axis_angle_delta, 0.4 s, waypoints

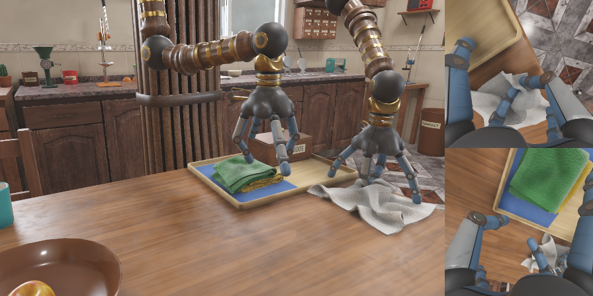R 543 -177 127, 1 0 -100, 52 85 0, 62, tips 0 -41 179, 146 0 158, 0 41 179, -146 0 158. L 701 101 16, 0 0 -100, -6 100 0, 5, tips 0 14 174, 119 0 175, 0 -11 173, -118 0 176. Base. Camera 1039 -749 389, -72 62 -30, 65 76 0

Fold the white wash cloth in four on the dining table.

right position: 0.5 0.7 -0.1; rotation: 0.00 0.07 -1.00 1.7; gripper: 6.0; thumb: 0.0 0.1 0.0; index: 0.1 0.0 0.0; middle: 0.0 -0.1 -0.1; ring: 0.0 0.0 0.0
left position: 0.1 0.1 0.5; rotation: -0.17 -0.97 -0.18 0.1; gripper: 0.0; thumb: 0.0 -0.3 -0.2; index: -0.3 0.0 0.1; middle: 0.0 0.5 -0.3; ring: 0.2 0.0 0.1
base: 0.0 0.0 0.0
